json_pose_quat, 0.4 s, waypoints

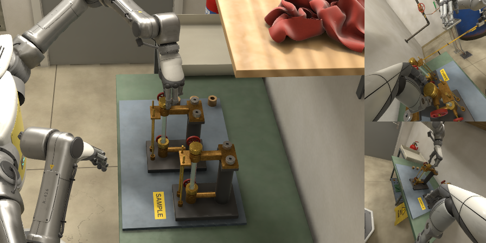R 317 -259 297, 0 0 -100, 79 61 0, 104, tips 9 -10 133, 25 112 135, 7 113 135, -11 113 131. L 597 49 276, 2 1 -100, -14 99 0, 18, tips 16 -35 133, 25 -78 136, 6 -59 132, -11 -46 60. Base. Camera 384 -1311 1472, 14 72 -68, 99 -14 5
{"right": {"position": [0.317, -0.259, 0.297], "rotation": [0.001, -0.443, -0.896, 0.001], "gripper": 0.104, "thumb": [0.009, -0.010, 0.133], "index": [0.025, 0.112, 0.135], "middle": [0.007, 0.113, 0.135], "ring": [-0.011, 0.113, 0.131]}, "left": {"position": [0.597, 0.049, 0.276], "rotation": [0.009, -0.068, 0.998, 0.003], "gripper": 0.018, "thumb": [0.016, -0.035, 0.133], "index": [0.025, -0.078, 0.136], "middle": [0.006, -0.059, 0.132], "ring": [-0.011, -0.046, 0.060]}, "base": [0.000, 0.000, 0.000]}

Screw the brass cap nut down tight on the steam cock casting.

{"right": {"position": [0.313, -0.261, 0.297], "rotation": [0.000, -0.443, -0.896, 0.000]}, "left": {"position": [0.586, 0.043, 0.279], "rotation": [0.005, 0.233, 0.973, 0.001], "gripper": 0.000, "thumb": [0.019, -0.062, 0.122], "index": [0.024, -0.056, 0.131], "middle": [0.007, -0.056, 0.130], "ring": [-0.011, -0.045, 0.061]}}
